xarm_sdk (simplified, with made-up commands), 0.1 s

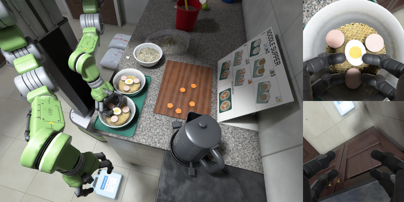R 534 -424 914, 16 -5 -99, 28 96 0, 59, tips 18 -38 147, 18 37 147, -18 37 147, -18 -37 147. L 407 -157 846, 41 -10 -91, -24 -97 0, 23, tips 18 20 131, 18 -19 131, -18 -20 131, -18 20 130. Base. Camera 714 -385 1488, -23 46 -86, 89 45 1
right.set_servo_cartesian([533.7, -424.5, 914.3, 180.0, 9.8, 164.0])
right.set_gripper_position(397)
right.move_thumb(18.4, -37.8, 146.8)
right.move_index(18.4, 37.2, 146.8)
right.move_middle(-18.4, 37.2, 146.8)
right.move_ring(-18.4, -37.2, 146.8)
left.set_servo_cartesian([406.9, -157.3, 845.8, -179.9, -25.0, -13.7])
left.set_gripper_position(158)
left.move_thumb(18.5, 20.1, 130.6)
left.move_index(18.4, -19.4, 130.7)
left.move_middle(-18.4, -19.9, 130.5)
left.move_ring(-18.4, 20.1, 130.4)
base.move(0.0, 0.0, 0.0)

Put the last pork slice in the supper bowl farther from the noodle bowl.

right.set_servo_cartesian([533.7, -424.5, 914.3, 180.0, 9.9, 164.0])
right.set_gripper_position(402)
right.move_thumb(18.4, -37.6, 146.8)
right.move_index(18.4, 37.5, 146.8)
right.move_middle(-18.4, 37.5, 146.8)
right.move_ring(-18.4, -37.6, 146.8)
left.set_servo_cartesian([406.9, -157.4, 846.0, -179.9, -25.0, -13.7])
left.set_gripper_position(159)
left.move_index(18.4, -19.6, 130.8)
left.move_middle(-18.4, -15.6, 128.9)
left.move_ring(-18.4, 16.2, 128.7)
base.move(0.1, 0.0, 0.0)
